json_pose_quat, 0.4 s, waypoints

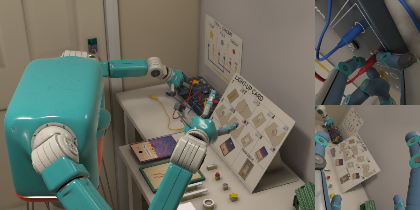R 438 -194 432, 32 94 -11, 94 -33 -12, 126, tips 0 -73 123, 72 0 123, 0 72 123, -72 0 123. L 456 692 63, 73 31 -61, -50 -38 -78, 0, tips 0 26 123, 12 0 127, 0 17 79, -8 0 124. Base. Camera 290 -1390 1159, 1 87 -50, 100 -2 -2
{"right": {"position": [0.438, -0.194, 0.432], "rotation": [0.419, -0.632, -0.397, -0.517], "gripper": 0.126, "thumb": [0.000, -0.073, 0.123], "index": [0.072, 0.000, 0.123], "middle": [0.000, 0.072, 0.123], "ring": [-0.072, 0.000, 0.123]}, "left": {"position": [0.456, 0.692, 0.063], "rotation": [0.347, -0.785, 0.437, -0.269], "gripper": 0.000, "thumb": [0.000, 0.026, 0.123], "index": [0.012, 0.000, 0.127], "middle": [0.000, 0.017, 0.079], "ring": [-0.008, 0.000, 0.124]}, "base": [0.000, 0.000, 0.000]}

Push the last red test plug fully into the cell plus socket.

{"right": {"position": [0.437, -0.195, 0.432]}, "left": {"position": [0.457, 0.692, 0.066], "rotation": [0.352, -0.782, 0.435, -0.275], "thumb": [0.000, 0.025, 0.124], "index": [0.012, 0.000, 0.126], "middle": [0.000, 0.017, 0.080], "ring": [-0.009, 0.000, 0.122]}, "base": [-0.001, 0.000, 0.001]}
